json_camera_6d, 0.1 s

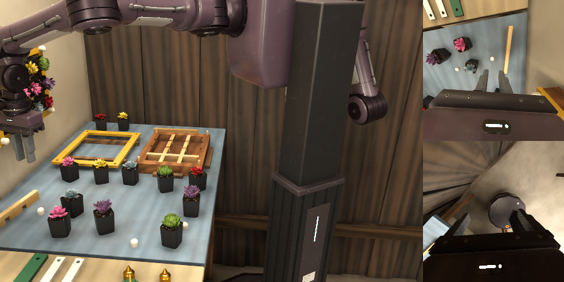R 346 -148 1468, -2 92 40, 76 27 -59, 110. L -474 39 974, -2 92 40, -94 -15 30, 23. Base. Camera 1411, 2 -92 -40
{"right": {"position": [0.346, -0.148, 1.468], "rotation": [0.647, -0.294, 0.703, 0.762, 0.272, -0.588], "gripper": 0.110}, "left": {"position": [-0.474, 0.039, 0.974], "rotation": [-0.330, 0.371, -0.868, -0.944, -0.146, 0.297], "gripper": 0.023}, "base": [0.000, 0.000, 0.000]}

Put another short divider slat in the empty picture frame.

{"right": {"position": [0.346, -0.147, 1.468], "rotation": [0.647, -0.294, 0.703, 0.762, 0.272, -0.588], "gripper": 0.110}, "left": {"position": [-0.511, 0.061, 0.952], "rotation": [-0.280, 0.372, -0.885, -0.960, -0.129, 0.250], "gripper": 0.023}, "base": [0.000, 0.000, 0.000]}
